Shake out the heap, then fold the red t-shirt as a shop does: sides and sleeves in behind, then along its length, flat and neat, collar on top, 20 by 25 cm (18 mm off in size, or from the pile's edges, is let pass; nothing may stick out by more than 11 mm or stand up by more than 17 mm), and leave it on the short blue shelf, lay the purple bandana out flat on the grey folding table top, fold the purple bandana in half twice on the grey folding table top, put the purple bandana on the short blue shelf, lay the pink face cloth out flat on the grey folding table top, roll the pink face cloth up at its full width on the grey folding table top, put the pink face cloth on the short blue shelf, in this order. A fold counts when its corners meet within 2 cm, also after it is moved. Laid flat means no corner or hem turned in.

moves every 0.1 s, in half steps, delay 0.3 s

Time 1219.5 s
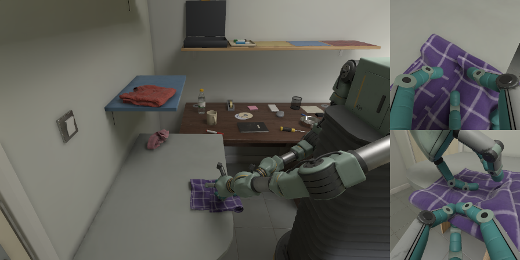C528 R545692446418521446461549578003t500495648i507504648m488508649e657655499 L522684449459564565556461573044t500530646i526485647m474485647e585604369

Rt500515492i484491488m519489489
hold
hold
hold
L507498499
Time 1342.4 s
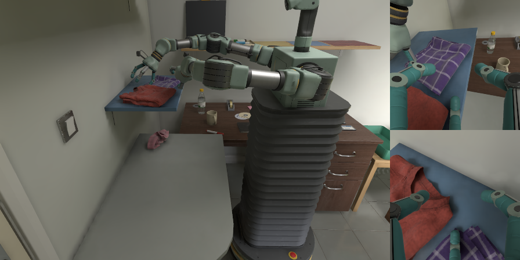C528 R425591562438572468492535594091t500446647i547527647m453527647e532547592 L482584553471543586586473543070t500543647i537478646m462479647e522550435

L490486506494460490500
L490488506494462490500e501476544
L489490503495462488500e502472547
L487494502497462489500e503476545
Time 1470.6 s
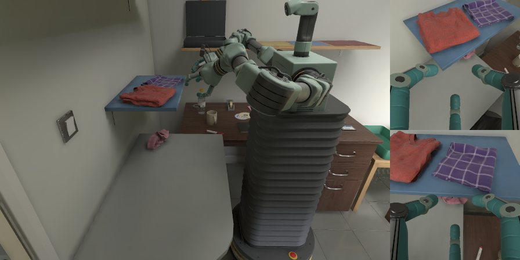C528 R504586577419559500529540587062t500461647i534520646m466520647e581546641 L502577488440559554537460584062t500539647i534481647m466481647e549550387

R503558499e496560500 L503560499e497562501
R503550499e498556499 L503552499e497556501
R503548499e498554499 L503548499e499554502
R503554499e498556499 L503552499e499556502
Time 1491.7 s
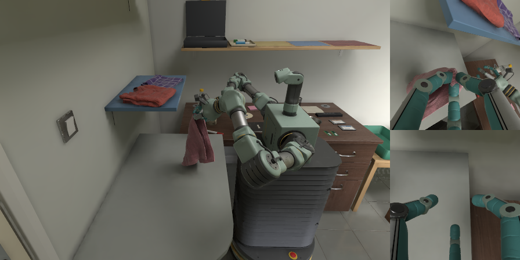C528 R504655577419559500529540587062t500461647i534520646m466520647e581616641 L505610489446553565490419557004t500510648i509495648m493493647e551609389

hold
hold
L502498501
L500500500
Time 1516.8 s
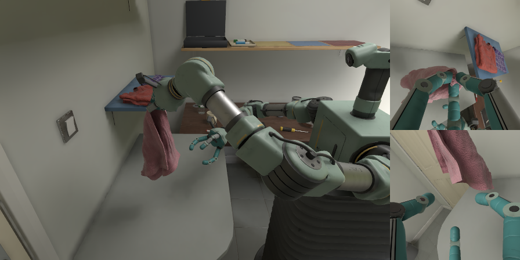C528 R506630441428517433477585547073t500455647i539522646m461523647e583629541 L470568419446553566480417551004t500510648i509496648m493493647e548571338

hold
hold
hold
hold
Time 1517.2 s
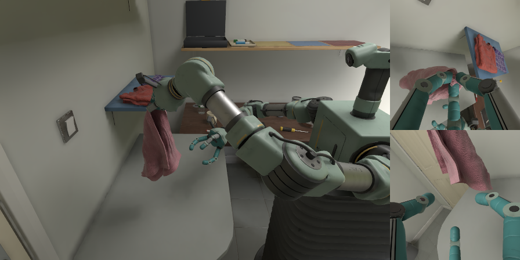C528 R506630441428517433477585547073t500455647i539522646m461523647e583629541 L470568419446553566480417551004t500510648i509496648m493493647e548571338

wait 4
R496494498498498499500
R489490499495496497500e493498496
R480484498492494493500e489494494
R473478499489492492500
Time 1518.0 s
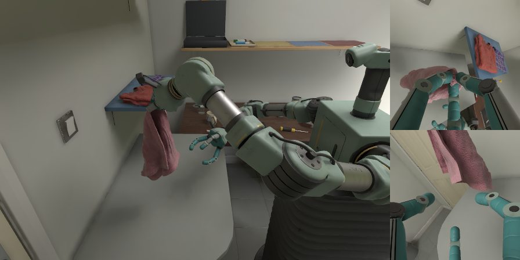C528 R506630441428517433477585547073t500455647i539522646m461523647e583629541 L470568419446553566480417551004t500510648i509496648m493493647e548571338

R469474499487490491500
R467474498485488490500
R467476498484488487500
R465478497483488486500
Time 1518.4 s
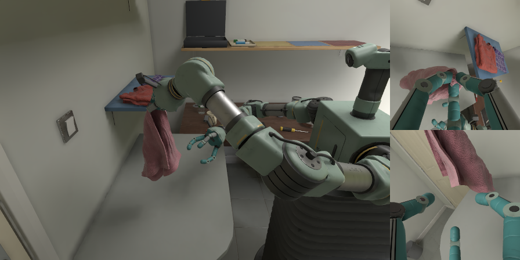C528 R503628441431517430478588543073t500455647i539522646m461523647e582628540 L470568419446553566480417551004t500510648i509496648m493493647e548571338

R466482495483488486500
R469486494483488486500
R471490491486488488500e460370474
R470494488490490490500e459382462
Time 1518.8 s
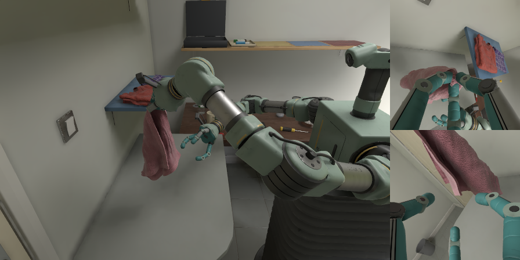C528 R497625441436515424481592534074t500455647i539522646m461523647e578619540 L470568419446553566480417551004t500510648i509496648m493493647e548571338

R476498478491492491500e460422456
R481502469494492494500e461458454
R484502462494494494500e465476456
R487502461496494495500e465490456
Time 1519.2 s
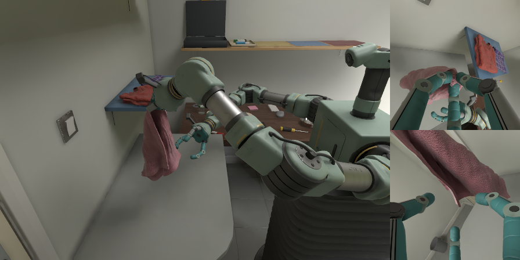C528 R491622439444512418487596523074t500455647i539522646m461523647e572601537 L470568419446553566480417551004t500510648i509496648m493493647e548571338

R491504466 L504498500
R494504474497496496500
R498502483498498499500
hold
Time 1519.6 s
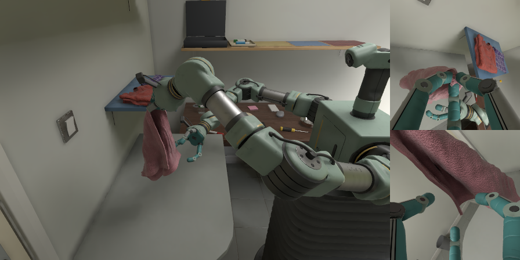C528 R487623434448511416489598519074t500455647i539522646m461523647e567595530 L470568419446553566480416551004t500510648i509496648m493493647e548571338

hold
hold
hold
hold
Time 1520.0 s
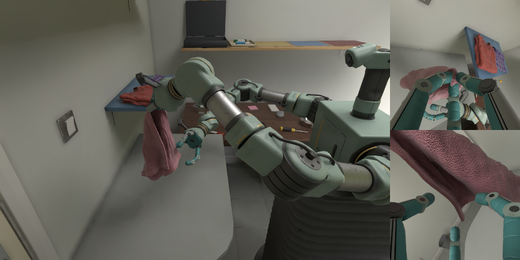C528 R486624431449510415490598518074t500455647i539522646m461523647e565595527 L470568419446553566480416551004t500510648i509496648m493493647e548571338

Rt500505500i496498500m504497500
hold
Rt500505500i496498500m505497500
Rt500505500i496498500m505497500
Rt500505500i496498500m505497500
Rt500505500i496498500m505497500
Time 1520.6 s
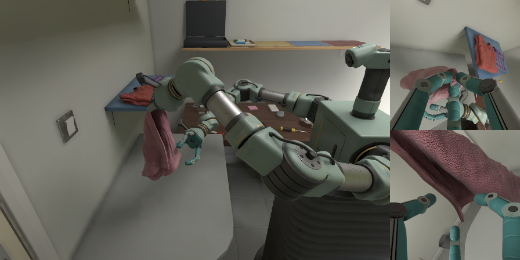C528 R486624430449510415490598518067t500459647i536521646m464521647e565595527 L470568419446553566480416551004t500510648i509496648m493493647e548571338

Rt500505500i496498500m505497500
Rt500505500i496498500m505497500
Rt500505500i496497500m505497500
Rt500505500i496497500m505497500
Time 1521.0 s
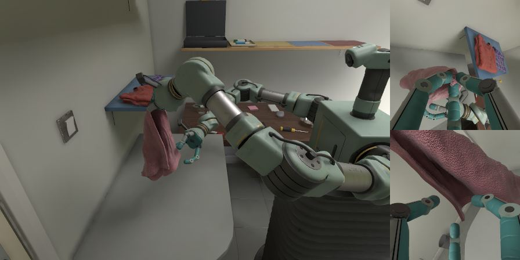C528 R486624431449510415490598518056t500465647i532519646m469518647e565595527 L470568419446553566480416551004t500510648i509496648m493493647e548571338

Rt500505500i496498500m505497500
Rt500505500i496498500m505497500
Rt500505500i496498500m505497500
Rt500505500i496498500m505497500
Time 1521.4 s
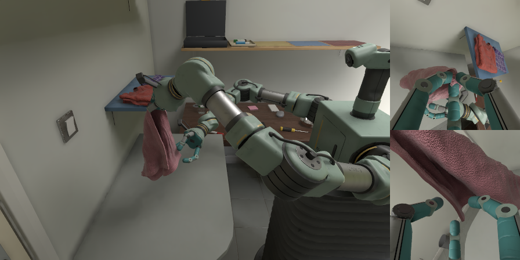C528 R486624431449510415490598518044t500471647i528516646m475514647e565595527 L470568419446553566480416551004t500510648i509496648m493493647e548571338

Rt500505500i496498500m505497500
Rt500505500i496498500m505497500
Rt500505500i496498500m505497499
Rt500505500i496497500m506497499
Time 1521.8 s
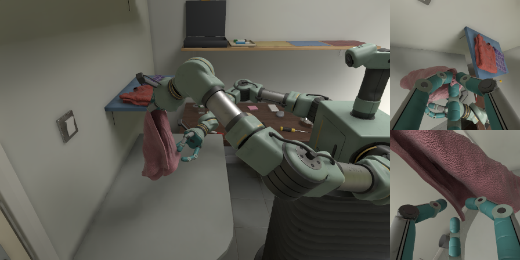C528 R486624431449510415490598518033t500477647i524514646m480511647e565595527 L470568419446553566480416551004t500510648i509496648m493493647e548571338

Rt500505500i496497500m505497500
Rt500505500i496497500m504498500
Rt500505500i496498500m504498500
Rt500505500i496498500m505497500
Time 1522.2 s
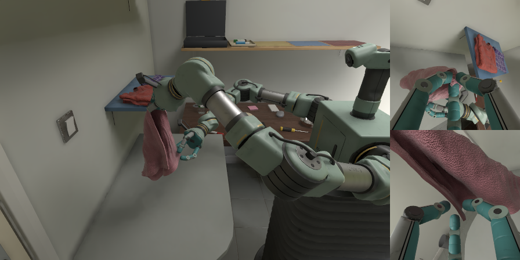C528 R486624431449510415490598518019t500484647i519511647m487507647e565595527 L470568419446553566480416551004t500510648i509496648m493493647e548571338

Rt500505500i496498500
Rt500505500i496498500m505497500
Rt500505500i495497500m505497500
Rt500506499i494497499m506497499
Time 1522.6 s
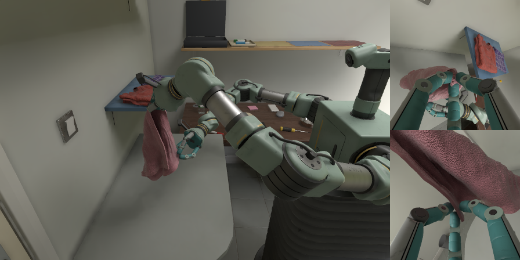C528 R486624431449510415490598518009t500489647i515508647m491505647e565595527 L470568419446553566480416551004t500510648i509496648m493493647e548571338

Rt500507499i493496499m507496498
Rt500503498i495498497m506497497
Rt500510495i487493493m514492492
Rt500516491i480488488m521488486
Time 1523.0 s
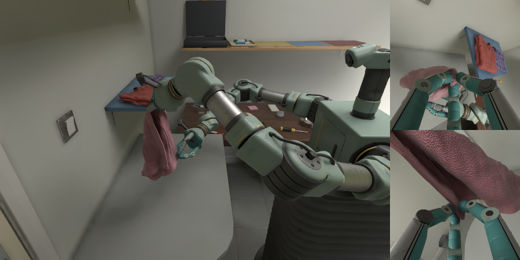C528 R486624431449510415490598518003t500494648i513507648m494503649e565595527 L470568419446553566480416551004t500510648i509496648m493493647e548571338

Rt500519489i475486484m525486482
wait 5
R503498499
hold
hold
hold
hold
R503498499
hold
hold
hold
hold
R503498499
hold
hold
hold
R503498499
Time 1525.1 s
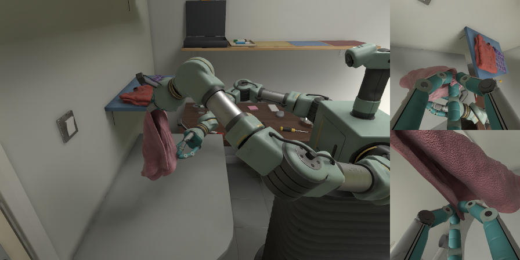C528 R486624431449510415490598518001t500495648i512507648m494503649e565595527 L470568419446553566480416551004t500510648i509496648m493493647e548571338

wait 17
R503496504504502505500 L503500495
R501496510510502510500 L501506489
R498494520520504518500 L501512482
R497494526525504525500 L501516478
R495494529529506527500 L500518475501498498500
R495494529529506530500 L500520475
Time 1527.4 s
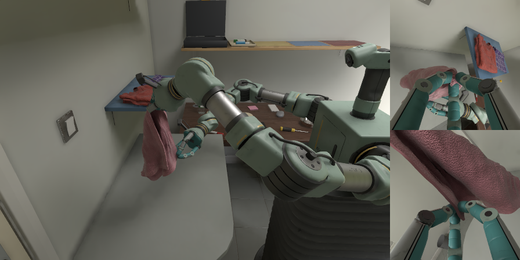C528 R485624431448511415489598519001t500495648i512507648m494503649e565595528 L470569419446553566480417551004t500510648i509496648m493493647e548571338

R495494529529506530500 L500522475
R494494531531506531500 L501524478501498498500
R495494529531506531500 L502524480
R494492528531508531500 L501524482503498499500
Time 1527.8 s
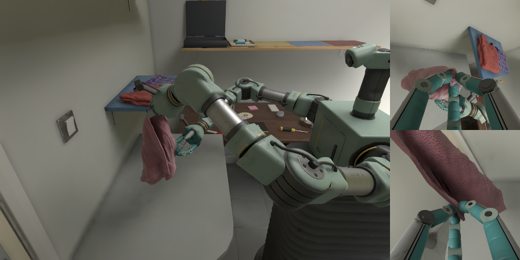C528 R484624436445515418477592533001t500495648i512507648m494503649e567594530 L469572415446553566480416551004t500510648i509496648m493493647e548573335

R494492528530506528500 L499526481
R494494528532506524500 L500530484503500499500
R494492528536504522500 L499532481504498497500
R494492528537506520500 L501536482
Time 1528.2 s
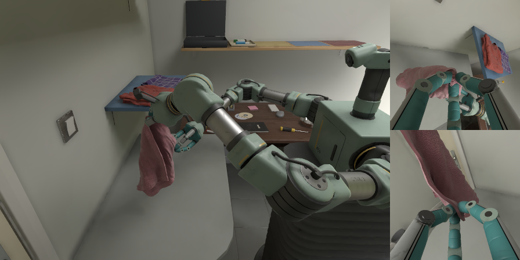C528 R482623442438520424462577551001t500495648i511507648m494503649e570597534 L469577411446553565478416550004t500510648i509496648m493493647e548577331

R493492526538504518500 L498538483504498497500
R493492526538504518500 L500540484504498497500
R492492527538504518500 L499542486504498497500
R492492527538504518500 L499542486504498497500
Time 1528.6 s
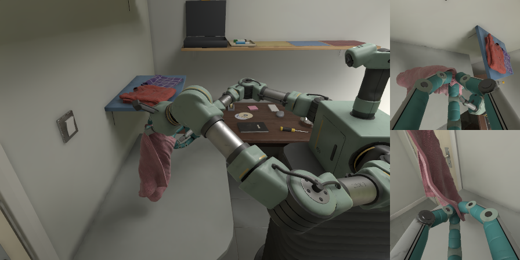C528 R481623447433526431454559566001t500495648i511508648m494503649e571595536 L468582408446553566477416549004t500510648i509496648m493493647e549581328

R490490526538506518500 L499542490504498497500
R491492525538504518500 L500542491504496497500
R490492522539504517500 L498542495
R490492522539502517500 L499544497504496497500
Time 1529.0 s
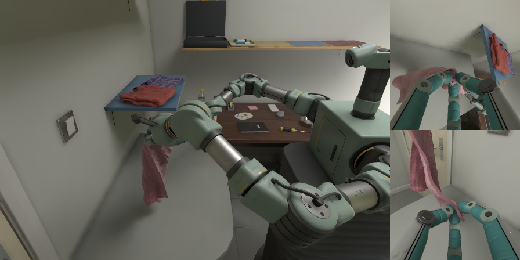C528 R479622451429532438451541577001t500495648i511508648m494503649e572589535 L467589406446552566475415547004t500510648i509496648m493493647e549586325

R489490519540500515500 L498546499
R489492517541498513500 L500548500504496497500
R487490516542496511500 L500548500504496497500
R488490514542496511500e490452467 L500548500504496497500
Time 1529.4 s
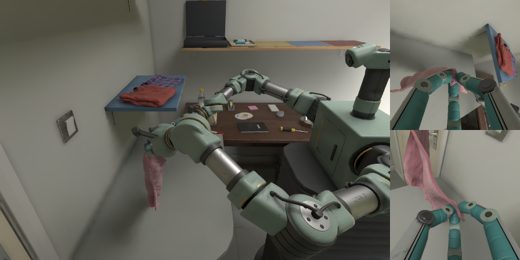C528 R476621456423538448450515585001t500495648i511508648m494503649e572584534 L466597405446552566473415545004t500510648i509496648m493493647e549591323

R488490514542494511500e491460470 L498548499504496497500
R488492514541496509500e491466470 L499548502
R487490516541496509500e489468469 L500548504504496497500
R488492514540496510500e489474471 L500548504
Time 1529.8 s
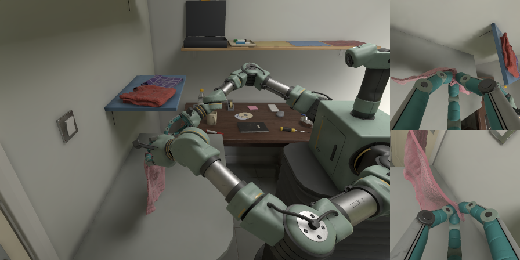C528 R474620459421544457448490585001t500495648i511508648m494503649e572575530 L466606405445551566471414542004t500510648i509496648m493493647e549597321

R490490510535496510500e490482476 L500540504504496497500
R493494508527496508500e490492481 L501530503503498499500
R495494504516498504500e492498486 L503516504
L504506502
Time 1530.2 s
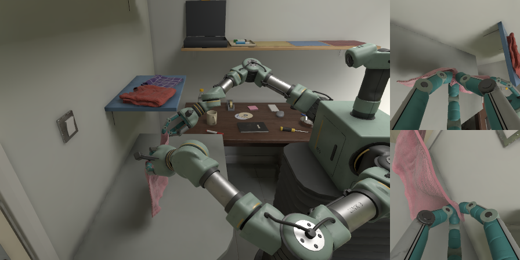C528 R471619462420548464447471580001t500495648i510509648m493503649e571569526 L465613405445551566469414540004t500510648i509496648m493493647e549602321

R502496501
hold
hold
hold
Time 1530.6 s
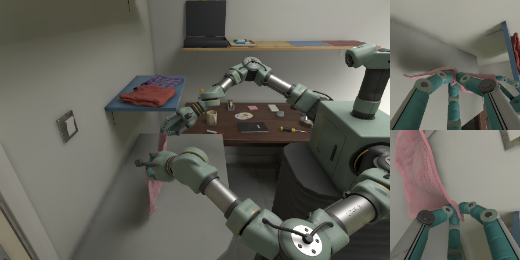C528 R470619463419550470447457573001t500495648i510509648m493502649e570568524 L465619405444550566468413539004t500510648i509496648m493493647e550605321

hold
R504500500
hold
hold
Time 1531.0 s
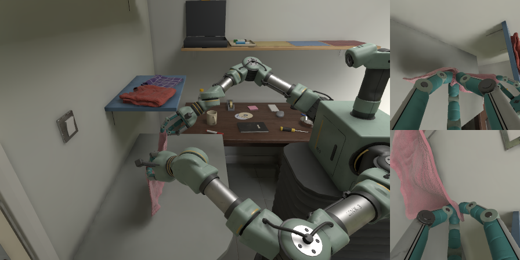C528 R470619464419550470447457573001t500495648i510509648m493502649e570568524 L465619405444550566468413539004t500510648i509496648m493493647e550605321

hold
hold
hold
hold
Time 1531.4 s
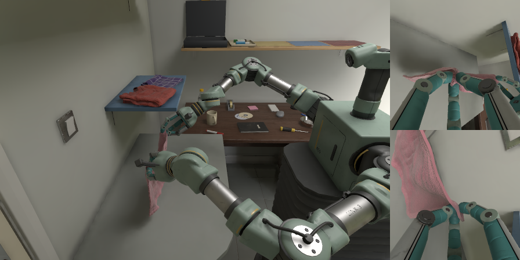C528 R470619464419550470447457573001t500495648i510509648m493502649e570568525 L465619405444550566468413539004t500510648i509496648m493493647e550605321

hold
hold
hold
hold
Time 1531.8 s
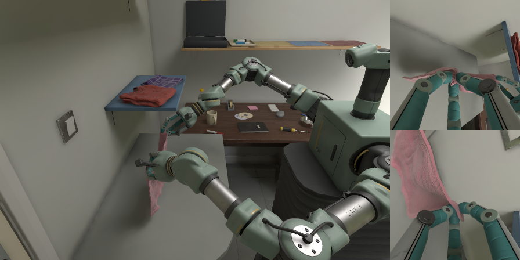C528 R470619464419550470447457573001t500495648i510509648m493502649e570568525 L465619405444550566468413539004t500510648i509496648m493493647e550605321

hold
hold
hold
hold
